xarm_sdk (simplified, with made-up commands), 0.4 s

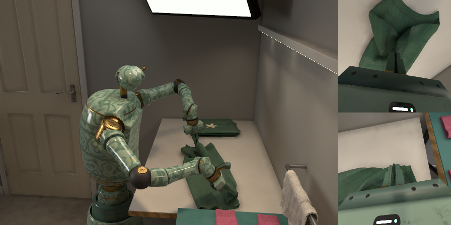R 679 -270 875, 72 13 -69, 18 -98 0, 7. L 476 163 920, 18 4 -98, 90 39 18, 3. Base. Camera 575 -1563 1708, -14 93 -33, 99 14 -1
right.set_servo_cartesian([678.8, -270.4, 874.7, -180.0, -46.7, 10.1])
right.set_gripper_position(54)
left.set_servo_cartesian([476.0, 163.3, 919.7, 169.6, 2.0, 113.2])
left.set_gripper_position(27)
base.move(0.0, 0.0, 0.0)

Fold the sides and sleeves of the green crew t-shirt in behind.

right.set_servo_cartesian([708.6, -263.9, 892.2, -180.3, -48.0, 10.4])
right.set_gripper_position(32)
left.set_servo_cartesian([509.1, 176.1, 949.2, 164.9, 2.6, 110.7])
left.set_gripper_position(0)
